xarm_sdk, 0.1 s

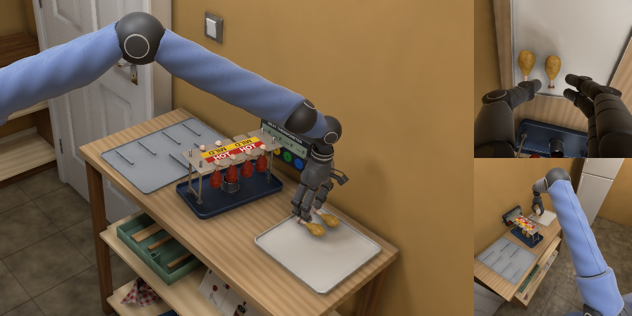R -16 -1208 84, 0 1 -100, -65 76 0, 42, tips 0 -33 176, 15 32 178, -15 32 178. Base. Camera -1177 -783 1103, 80 -14 -58, -12 -99 6
arm.set_servo_cartesian([-16.1, -1208.4, 84.4, 179.8, 0.3, -139.5])
arm.set_gripper_position(235)
arm.move_thumb(0.0, -32.9, 176.4)
arm.move_index(15.2, 31.9, 178.3)
arm.move_middle(-15.2, 31.7, 178.0)
base.move(0.0, 0.0, 0.0)

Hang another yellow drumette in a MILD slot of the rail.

arm.set_servo_cartesian([-20.4, -1213.6, 69.6, 180.3, 0.7, -139.5])
arm.move_thumb(0.0, -32.1, 176.3)
arm.move_index(15.2, 31.4, 177.8)
arm.move_middle(-15.2, 31.8, 178.0)
